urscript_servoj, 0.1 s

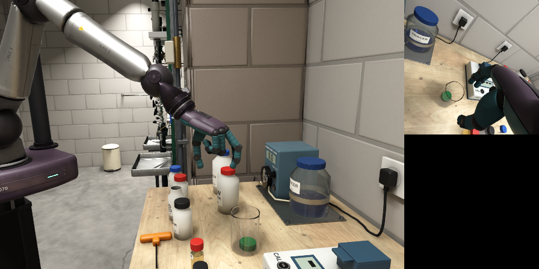R joints -30 29 -2 95 -16 14 21, 585 288 212, 10 4 -99, 92 37 11, 66, tips 15 6 124, 24 87 125, 6 87 125, -10 40 66, -22 39 59. Torso joints 779. Camera 956 -213 406, -62 76 -20, 77 63 -2
servoj([-0.5272, 0.5063, -0.0320, 1.6506, -0.2858, 0.2435, 0.3740])
rq_move(80)
set_thumb([0.015, 0.006, 0.124])
set_index([0.024, 0.087, 0.125])
set_middle([0.006, 0.087, 0.125])
set_ring([-0.010, 0.040, 0.066])
set_little([-0.022, 0.039, 0.059])
set_torso([0.779])

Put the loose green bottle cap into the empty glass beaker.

servoj([-0.5239, 0.5007, -0.0278, 1.6549, -0.2842, 0.2489, 0.3708])
set_middle([0.006, 0.088, 0.125])
set_little([-0.022, 0.039, 0.060])
